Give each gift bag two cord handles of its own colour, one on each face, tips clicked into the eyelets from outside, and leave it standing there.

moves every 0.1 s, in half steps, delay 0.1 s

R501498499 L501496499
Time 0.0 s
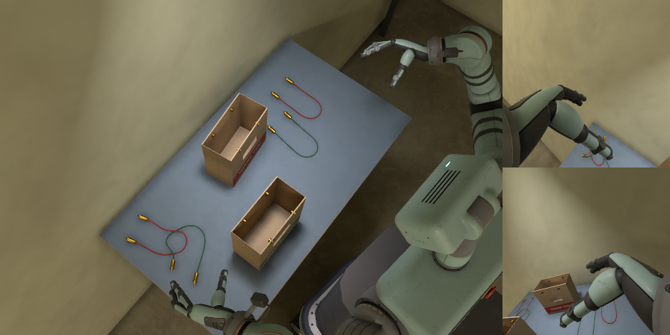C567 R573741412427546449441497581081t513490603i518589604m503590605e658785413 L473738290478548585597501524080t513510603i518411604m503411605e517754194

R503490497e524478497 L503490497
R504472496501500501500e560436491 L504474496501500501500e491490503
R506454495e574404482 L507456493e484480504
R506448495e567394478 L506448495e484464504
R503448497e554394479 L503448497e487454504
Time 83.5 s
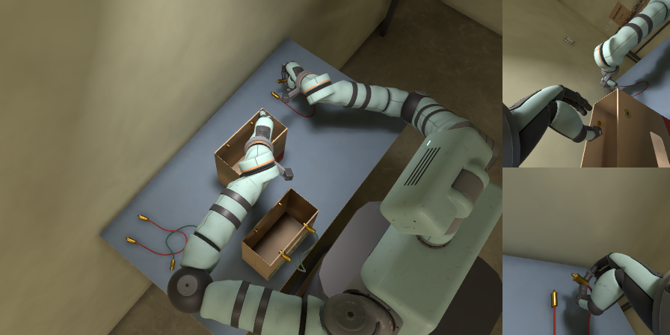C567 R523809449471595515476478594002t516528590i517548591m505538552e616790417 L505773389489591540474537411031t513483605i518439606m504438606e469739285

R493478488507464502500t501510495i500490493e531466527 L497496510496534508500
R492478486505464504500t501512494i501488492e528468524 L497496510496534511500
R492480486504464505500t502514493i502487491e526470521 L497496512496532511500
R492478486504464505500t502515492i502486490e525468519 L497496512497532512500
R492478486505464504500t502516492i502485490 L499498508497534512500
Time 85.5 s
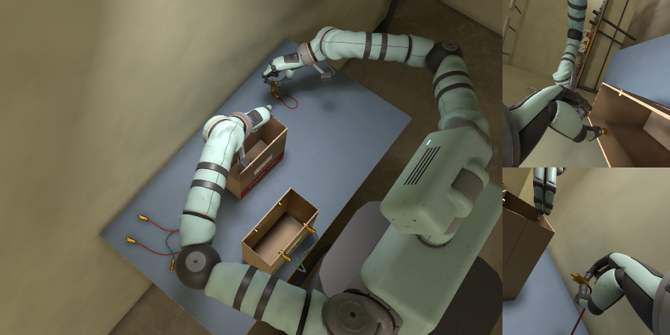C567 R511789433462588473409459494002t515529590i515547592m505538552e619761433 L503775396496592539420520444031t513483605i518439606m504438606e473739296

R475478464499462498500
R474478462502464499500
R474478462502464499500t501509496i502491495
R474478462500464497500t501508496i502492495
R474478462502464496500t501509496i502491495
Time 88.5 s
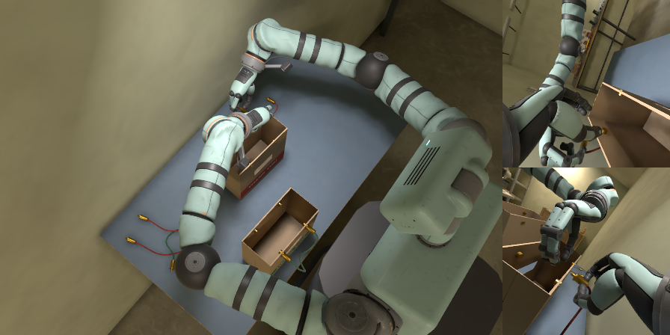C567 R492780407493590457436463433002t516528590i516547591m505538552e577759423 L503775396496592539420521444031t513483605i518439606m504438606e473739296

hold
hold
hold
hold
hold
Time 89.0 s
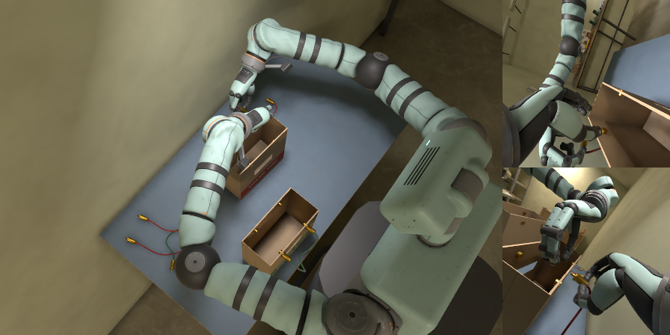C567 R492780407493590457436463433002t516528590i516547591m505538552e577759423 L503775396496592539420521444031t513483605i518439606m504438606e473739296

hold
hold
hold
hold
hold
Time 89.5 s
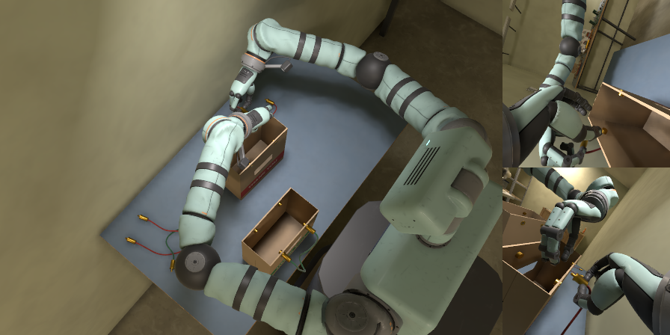C567 R492780407493590457436463433002t516528590i516547591m505538552e577759423 L503775396496592539420521444031t513483605i518439606m504438606e473739296

hold
hold
hold
hold
hold
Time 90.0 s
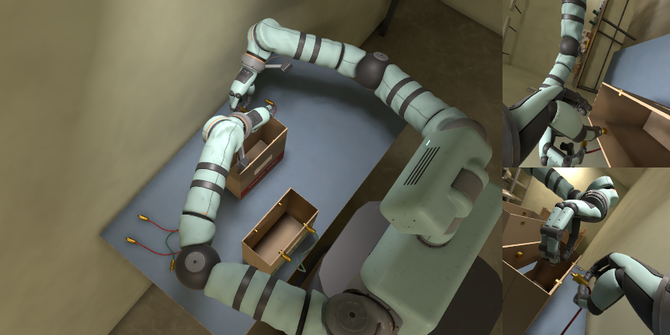C567 R492780407493590457436463433002t516528590i516547591m505538552e577759423 L503775396496592539420521444031t513483605i518439606m504438606e473739296

hold
hold
hold
hold
hold
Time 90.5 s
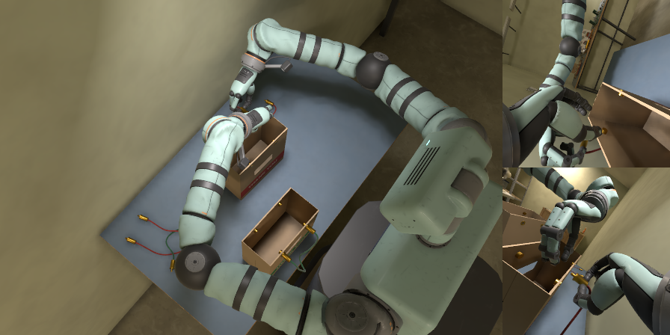C567 R492780407493590457436463433002t516528590i516547591m505538552e577759423 L503775396496592539420521444031t513483605i518439606m504438606e473739296

hold
hold
hold
hold
hold
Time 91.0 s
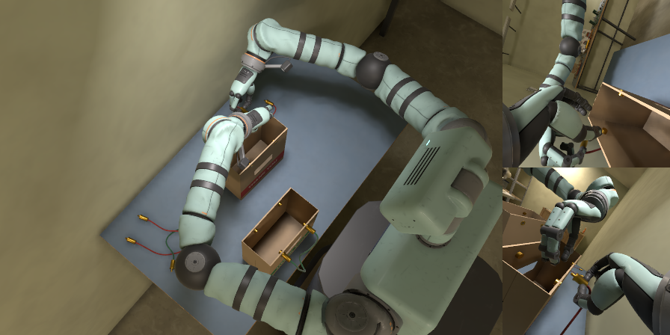C567 R492780407493590457436463433002t516528590i516547591m505538552e577759423 L503775396496592539420521444031t513483605i518439606m504438606e473739296

hold
hold
hold
R500502497502500503500t500508497i501492496 L499506498
R499508496504500505500 L498516501
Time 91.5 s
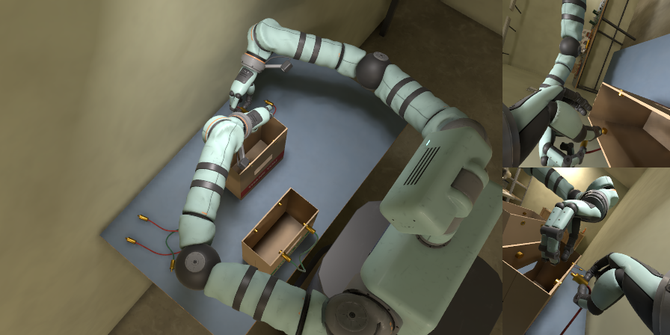C567 R491780407492590457436463433002t516528590i516547591m505538552e577759423 L503775396496592539420521444031t513483605i518439606m504438606e473739296

R500516497504500505500 L497526502
R502522496 L495534504
R502522496501500502500 L495530504
R503518498 L497522502
R503510498 L498512501
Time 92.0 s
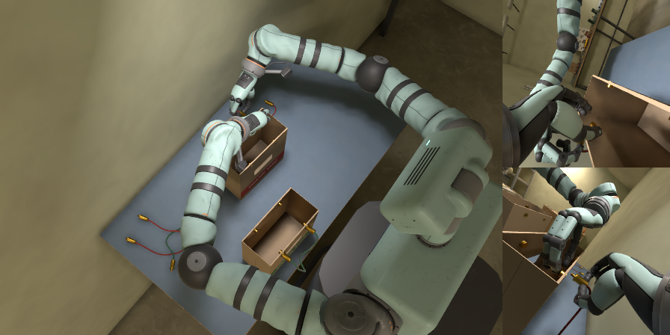C567 R491786406490591459437462432002t515528590i516547592m505538552e578762422 L501783398497592539420521444031t513483605i518439606m504438606e474745297

R502504496 L498504501
R504500495 L498500501
R506498495 L498498501
R506496495
R507496492
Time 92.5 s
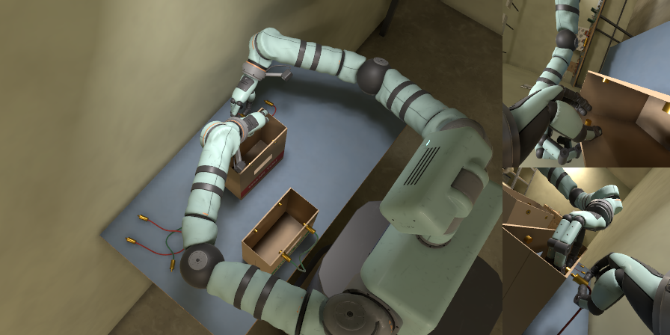C567 R492787406490591459437462432002t515528590i516547592m505538552e579763422 L500785399496592539420521444031t513483605i518439606m504438606e474746298

R507496492500502500500 L499496498
R507496492500506500500 L497496500
R508498491500508500500t501509496i502491495 L498498501t498501500
R508498491500510500500t502511494i502489493
R510498493501508502500t503513493i502488492 L497500500m499501500
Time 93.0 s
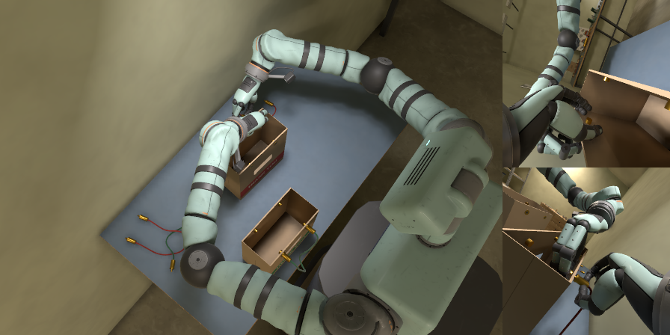C567 R493787405487591460433462436002t513529590i517547592m505538552e583765424 L500785399497592539420521444031t515481604i518439606m505437606e475746298

R511498492500508500500t504514493i501486491 L496500501t496503500m498502499
R510498493500508500500t504515492i502485489 L494500502
R508500491500506500500t505516491i503483488 L495500504t495504500m498503499
R508500494500512500500 L495500504
R509498496500516500500i504484489 Lt494504500m498503500
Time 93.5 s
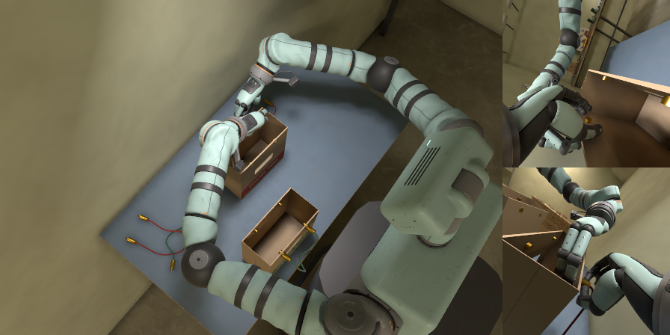C567 R494787404485591461429462441001t512529589i516547591m505538552e587766425 L500785399497592539419521444031t515482604i518439606m504437605e475746299

R507500492501504502500t506516492 Lm498504500
R503502490501490502500 L494500502t493505500
R500498487500482500500 Lt492505500
R502496486500484500500 L492500503
R504494489500498500500 Lt491504500
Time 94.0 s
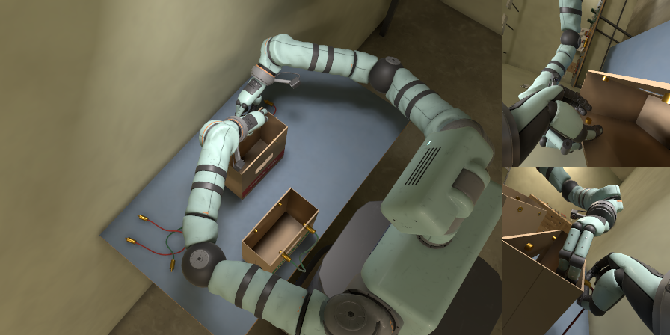C567 R494787404486591460431462438001t512530589i515547591m505538552e585766425 L500785399497592539419521444031t516483604i518439606m503438605e475746299

R508494491501510502500t505516491 L492500503t490504500
R510496493501510502500 Lt489504500
R508498494
Lt488504500
hold
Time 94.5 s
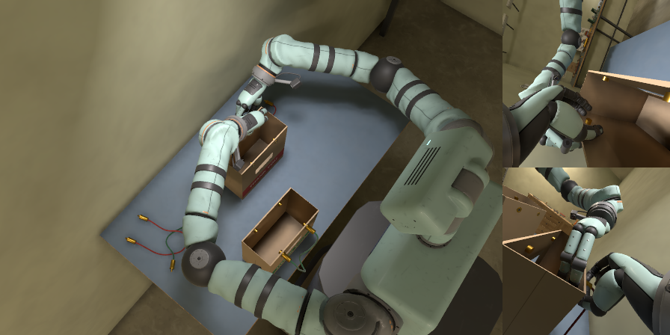C567 R495787404484591461428462442000t510530589i515547592m505538552e588766425 L500785400497592539420521444031t515482605i518439606m503438605e475747299

Lt487505500
R506498491 Lt487505499
R506498491500502500500t507517491i504483488
R508498494500508500500t507517490i504482487 Lt486505499
R511498494501514502500 L491500502t486505499
R508500491501504502500 L490500503
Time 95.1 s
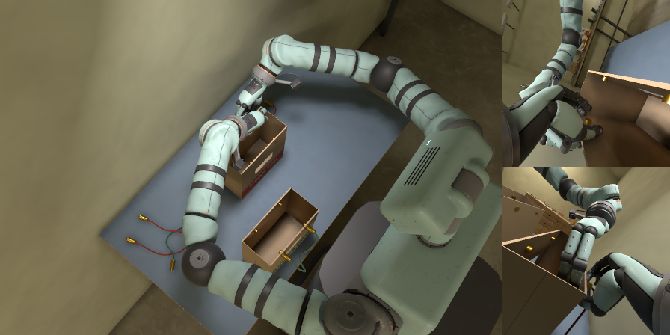C567 R495787404483591461426462445000t509530589i515547591m505538552e590767426 L500785400497592539420521444031t514482605i518439606m503438605e475747299

R503500488501488502500 Lt486507498
R502500486501480502500 Lm500503499
R501498484500482500500 Lt485507498
R506496488500496500500 L490498503
R508494491501510502500 Lt484506499
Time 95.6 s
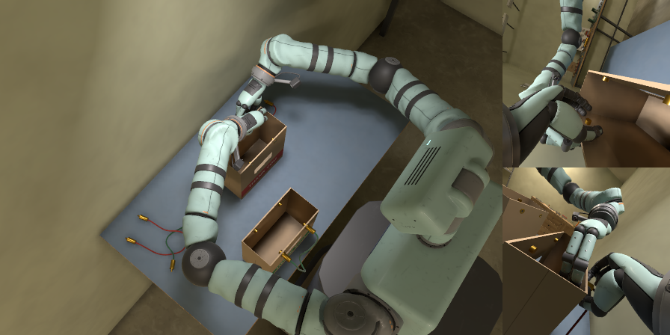C567 R495787403486590460431462439000t509530589i516547591m505538552e587766425 L500785400497592539420521444031t515483604i518439606m503439605e475747299

R510496493 Lm499502500
R508498491501504502500 L492500503t483506499
R506500491 Lm499502501
Lt483506498
hold
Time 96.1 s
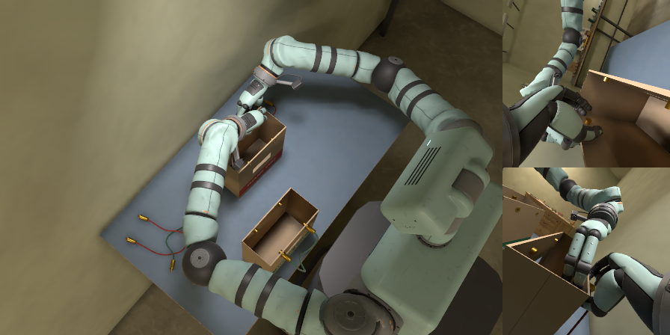C567 R495787403483591461427462443000t509530589i515548592m505538552e589767426 L500785400497592539420521444031t514483604i518439606m504439605e475747299

Lt483506498
Lm499501500
Lt483506498
hold
Lt482506498
hold
Lm499500500
hold
L493498500
R503496488 L492496499501502502500e501498504
R502496483500500500500 L489496496t483507498
R500496480500502500500 L487496492501504502500
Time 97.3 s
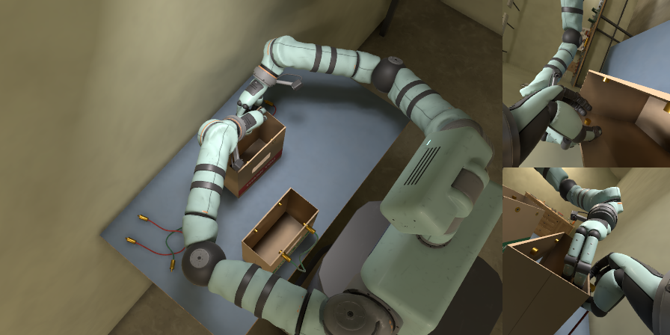C567 R495787403483590461427462443000t509530589i515548592m505538552e589767426 L499785400498592539420521444031t513482604i518439606m503439605e475746299

R497496477503504500500 L484496489502506503500
R495496474503506500500 L483496485501506502500t484508498
R495498471501506502500e500500500 L482498483501508502500
R497500472498506501500 L482498483501508502500
R496500475500506500500 L482500486501506502500t485508499
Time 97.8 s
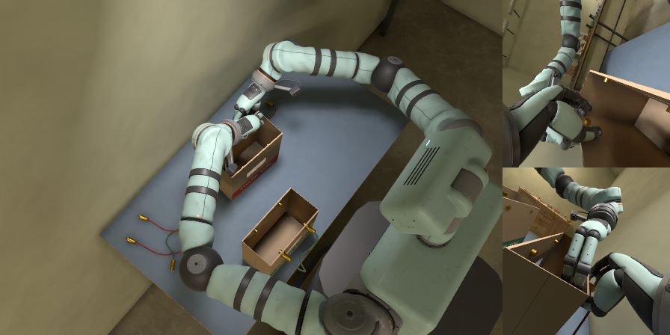C567 R493786399481591462424462447000t509530589i516548592m505538552e589767426 L497784395500592539417521449031t513483604i518439606m503439605e473747296

R496502475 L483500488501506502500
R499502478501502502500 L486500491m500499500
R501502482501502502500 L488502494501504502500t486508499
R502500486500498500500 L493500498501500502500
R500498490500490500500 L498498497501494502500t486510499
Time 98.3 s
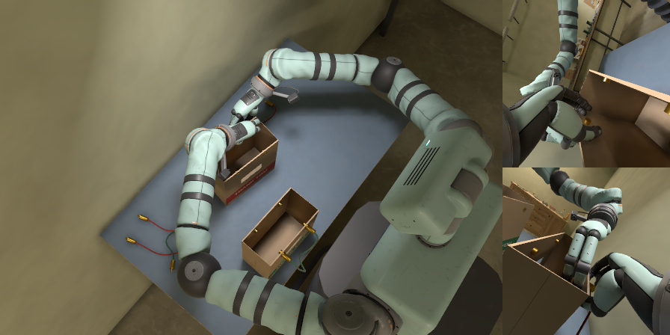C567 R491787396480591463422462450000t509530589i515548592m505538552e588767425 L495785392501592539415521452031t513482605i518439606m504438605e473748293

R500498493501486502500t504509496i502490494 L500498497501490502500m499500500
R499498496501486502500t499500500i500499500 L502498496503490500500t488509498
R500498497501488502500t499499500i500501500 L502496496503492500500
R503498498501492502500t499499500 L500496497501494502500t493507498
R503496498500494500500 Lt496503499
